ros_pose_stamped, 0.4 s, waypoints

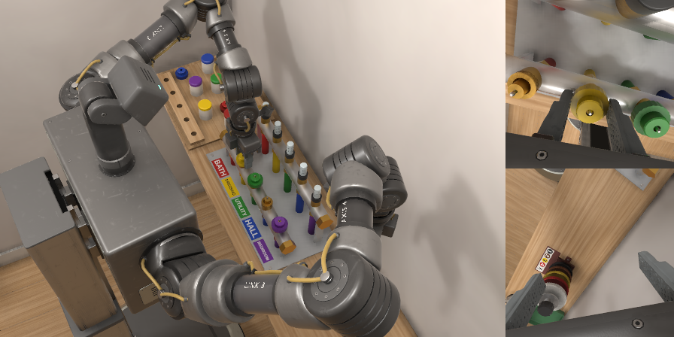R 405 -335 387, 0 0 -100, 76 65 0, 110. L 400 146 120, 0 0 -100, -4 -100 0, 41. Base. Camera -54 -722 1422, 28 51 -81, 87 -50 -1
right_pose: {position: {x: 0.4054, y: -0.3351, z: 0.3868}, orientation: {x: -0.420, y: -0.907, z: 0.001, w: 0.001}}
right_gripper: {position: 0.1100}
left_pose: {position: {x: 0.4004, y: 0.1457, z: 0.1198}, orientation: {x: 1.000, y: -0.020, z: -0.001, w: 0.001}}
left_gripper: {position: 0.0405}
base: {forward: 0.0000, left: 0.0000, turn_left: 0.000}

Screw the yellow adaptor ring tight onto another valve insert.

right_pose: {position: {x: 0.4052, y: -0.3349, z: 0.3867}, orientation: {x: -0.420, y: -0.907, z: 0.001, w: 0.001}}
left_pose: {position: {x: 0.4002, y: 0.1459, z: 0.1204}, orientation: {x: 0.885, y: -0.465, z: -0.001, w: 0.001}}
left_gripper: {position: 0.0301}
